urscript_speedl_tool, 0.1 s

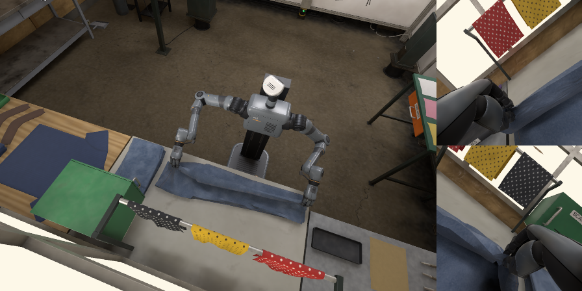R -216 1362 652, -10 91 -40, -24 -41 -88, 0, tips 18 43 122, 25 59 126, 6 59 125, -13 50 121. L 622 1372 403, -13 92 -38, 27 40 87, 0, tips 17 -44 121, 24 -57 125, 6 -55 124, -13 -50 121. Base. Camera 2290, 4 86 51, 100 -5 0

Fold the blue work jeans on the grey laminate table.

speedl(in_tool([0.010, -0.048, 0.027, -0.15, 0.08, -0.13]), a=5) # right
rq_move(255) # right
set_thumb([0.000, 0.000, 0.000]) # right
set_index([0.000, 0.000, 0.000]) # right
set_middle([0.000, 0.000, 0.000]) # right
set_ring([0.000, 0.000, 0.000]) # right
speedl(in_tool([-0.004, 0.067, 0.019, 0.18, -0.01, 0.03]), a=5) # left
rq_move(254) # left
set_thumb([0.000, 0.000, 0.000]) # left
set_index([0.000, 0.000, 0.000]) # left
set_middle([0.000, 0.000, 0.000]) # left
set_ring([0.000, 0.000, 0.000]) # left
set_base([0.000, 0.000, 0.00])
